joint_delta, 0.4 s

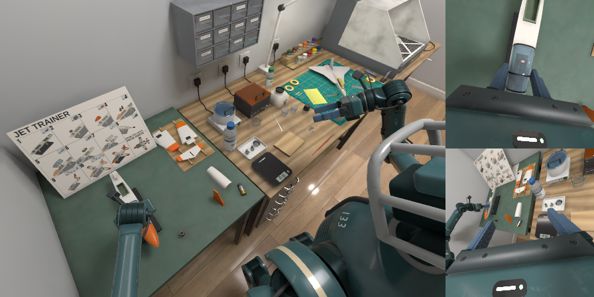R joints 54 42 -11 126 -94 89 37, 429 -146 1108, 49 70 -53, 56 -71 -43, 110. L joints 61 92 -66 105 -105 62 33, 447 512 875, 43 11 -89, 26 -97 0, 46. Torso joints 311. Base. Camera 91 378 1582, 55 -28 -78, -42 -91 2

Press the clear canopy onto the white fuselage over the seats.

R500500501500501500500500 L501500504501505506498486 B500500500
